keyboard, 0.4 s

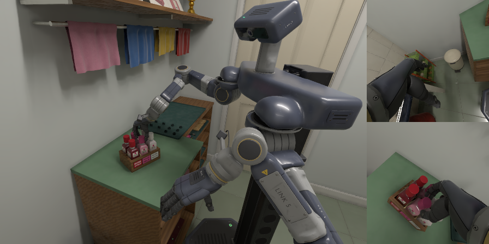R -200 514 825, 0 100 0, -85 0 53, 38, tips 15 19 124, 23 74 126, 6 71 125, -10 40 65, -22 39 59. L 29 413 325, 0 100 0, 100 0 4, 96, tips 15 12 123, 21 -106 124, 4 -106 125, -13 -107 122, -28 -104 102. Base. Camera 678, 2 45 89, 100 -4 0

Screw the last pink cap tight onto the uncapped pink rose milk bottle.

R> f1 q38 z2 middle 0 2 0 L> w1
